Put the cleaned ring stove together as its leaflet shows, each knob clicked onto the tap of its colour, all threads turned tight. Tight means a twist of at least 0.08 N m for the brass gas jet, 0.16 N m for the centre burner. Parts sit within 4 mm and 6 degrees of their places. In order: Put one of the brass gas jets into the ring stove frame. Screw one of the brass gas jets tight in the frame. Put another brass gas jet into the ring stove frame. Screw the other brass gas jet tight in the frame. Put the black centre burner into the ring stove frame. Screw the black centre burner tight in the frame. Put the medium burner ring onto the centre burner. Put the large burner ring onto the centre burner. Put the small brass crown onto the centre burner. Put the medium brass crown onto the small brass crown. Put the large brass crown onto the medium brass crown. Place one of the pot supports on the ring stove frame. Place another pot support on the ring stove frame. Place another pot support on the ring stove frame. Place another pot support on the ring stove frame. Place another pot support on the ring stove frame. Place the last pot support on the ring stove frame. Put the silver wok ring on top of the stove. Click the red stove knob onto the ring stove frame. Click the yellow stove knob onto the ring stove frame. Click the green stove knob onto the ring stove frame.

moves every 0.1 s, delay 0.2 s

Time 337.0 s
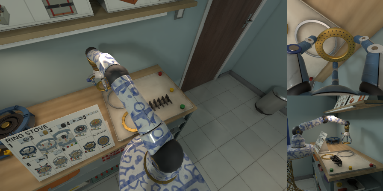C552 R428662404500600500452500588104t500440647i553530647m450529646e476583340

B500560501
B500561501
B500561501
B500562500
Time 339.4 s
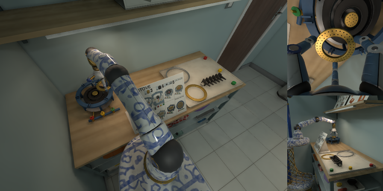C552 R428662404500600500452500588104t500440647i552530647m450529646e475583340

B500528500
B500525500
B500522501
B500518501
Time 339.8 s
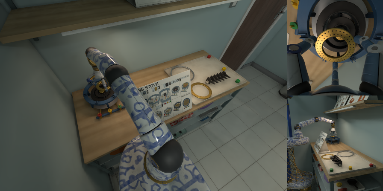C552 R428661404500600500452500588104t500440647i552530647m450529646e475583340

B500515500
B500512500
B500508500
B500504500
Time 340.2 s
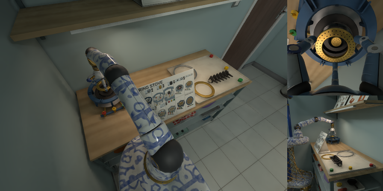C552 R428662404500600500452500588104t500440647i552530647m450529646e475583340

hold
hold
hold
R503504503
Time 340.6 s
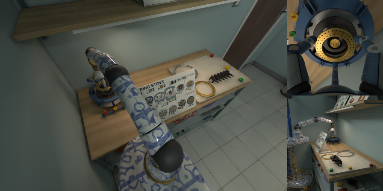C552 R428662404500600500452500588104t500440647i552530647m450529646e475583340

R505510507
R505515508
R504516505
R502514502
